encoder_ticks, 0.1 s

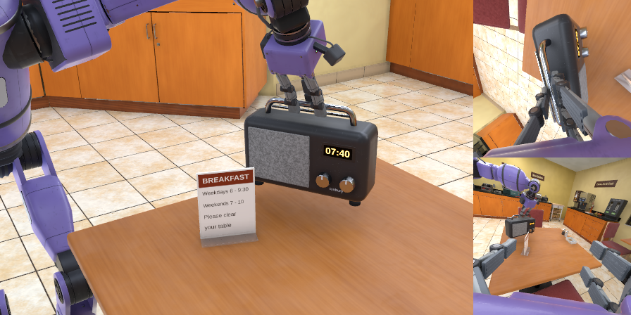R joints 47 60 10 131 -82 48 -16, 541 -72 319, 41 90 -15, 91 -42 -2, 128. L joints -38 125 70 80 -90 105 45, 542 527 229, -24 40 -88, 46 -76 -47, 11. Torso joints 313. Camera 1328 -63 553, -80 44 -41, 49 87 -3
2585,2735,2162,3538,1119,2589,1871,128,1617,3473,2841,2956,1026,3247,2558,11,313

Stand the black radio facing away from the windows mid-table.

2583,2735,2164,3539,1120,2589,1870,128,1630,3478,2838,2973,1004,3223,2486,0,313
